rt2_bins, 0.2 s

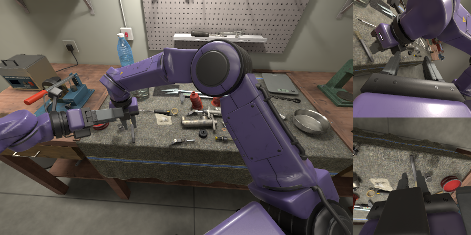R 580 -62 985, 3 0 -100, 22 98 1, 25. L 505 -24 1125, 16 -92 -34, -64 -36 68, 59. Camera 122 -37 1457, 62 -33 -72, -47 -88 0

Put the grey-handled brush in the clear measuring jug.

0 127 129 127 128 129 127 187 128 128 128 128 128 128 94
